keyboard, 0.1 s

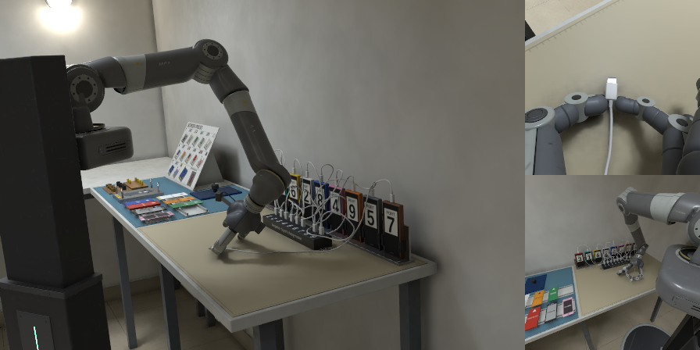R -162 521 1593, -60 74 32, 32 -14 94, 8, tips 0 -18 158, 30 113 166, 0 13 160, -30 111 168. Base. Camera 537, -1 19 98, 100 7 0

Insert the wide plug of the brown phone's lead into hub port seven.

> r8 x8 index 0 -2 2 middle 0 2 2 ring 0 -1 1
